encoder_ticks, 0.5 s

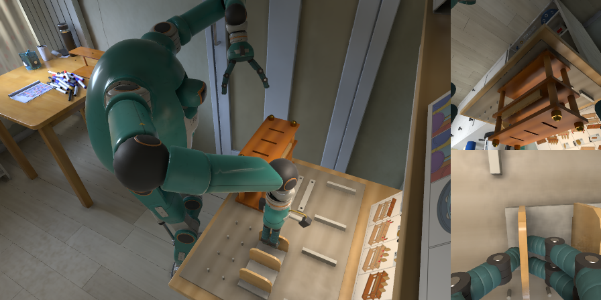R joints 96 91 -108 105 -82 64 -35, 400 -433 56, -1 -4 -100, -43 -90 4, 0, tips 0 -10 144, 12 7 146, -12 7 146. L joints 97 67 -61 132 -77 64 101, 328 33 250, 12 -48 -87, 98 20 3, 126, tips 0 75 145, 12 -74 146, -12 -74 147. Torso joints 484. Base. Camera 323 -867 753, -6 75 -66, 100 4 -5
3138,3087,823,3245,1120,2780,1645,0,0,-10,144,12,7,146,-12,7,146,3152,2808,1349,3554,1175,2782,3197,126,0,75,145,12,-74,146,-12,-74,147,484,0,0,2048

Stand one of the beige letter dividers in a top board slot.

3237,3123,899,3309,1165,2930,1706,0,0,16,128,12,-13,135,-12,-14,134,3152,2808,1348,3554,1175,2781,3196,126,0,76,145,12,-73,147,-12,-74,147,484,0,0,2048
